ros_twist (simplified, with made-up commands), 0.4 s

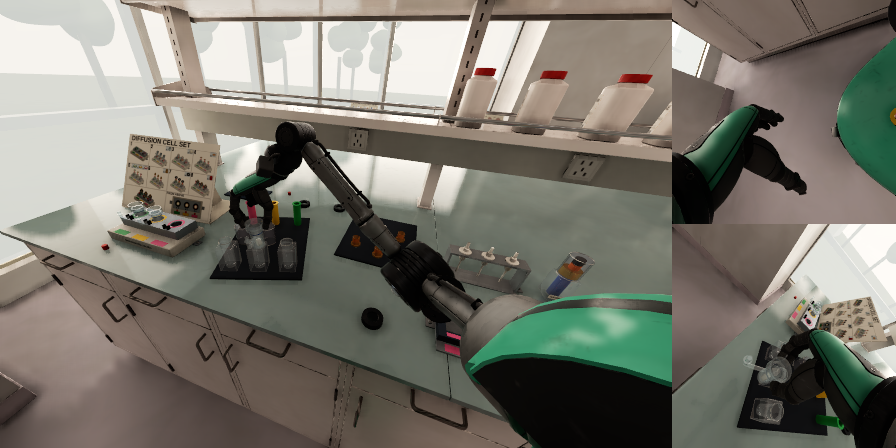R 584 -133 1057, 0 0 -100, 67 74 0, 35, tips 16 22 124, 23 73 125, 6 71 125, -11 43 56, -22 42 51. L 131 312 419, -13 16 -98, -99 7 14, 96, tips 15 12 123, 21 -106 124, 4 -106 125, -13 -107 122, -28 -104 102. Base. Head -32 28. Camera 121 -49 1344, 70 -47 -54, -53 -85 5

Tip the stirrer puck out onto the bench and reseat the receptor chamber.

right_twist: {linear: {x: 0.000, y: 0.000, z: 0.000}, angular: {x: 0.00, y: 0.00, z: 0.00}}
right_gripper: {position: 0.020}
right_thumb: {thumb_x: 0.000, thumb_y: 0.000, thumb_z: 0.000}
right_index: {index_x: 0.000, index_y: 0.000, index_z: 0.000}
right_middle: {middle_x: 0.000, middle_y: 0.000, middle_z: 0.000}
right_ring: {ring_x: 0.000, ring_y: 0.000, ring_z: 0.000}
right_little: {little_x: 0.000, little_y: 0.000, little_z: 0.000}
left_twist: {linear: {x: 0.000, y: 0.000, z: 0.000}, angular: {x: 0.00, y: 0.00, z: 0.00}}
left_gripper: {position: 0.096}
left_thumb: {thumb_x: 0.000, thumb_y: 0.000, thumb_z: 0.000}
left_index: {index_x: 0.000, index_y: 0.000, index_z: 0.000}
left_middle: {middle_x: 0.000, middle_y: 0.000, middle_z: 0.000}
left_ring: {ring_x: 0.000, ring_y: 0.000, ring_z: 0.000}
left_little: {little_x: 0.000, little_y: 0.000, little_z: 0.000}
cmd_vel: {linear: {x: -0.113, y: -0.105}, angular: {z: 0.143}}
head: {pan: 0.00, tilt: 0.00}
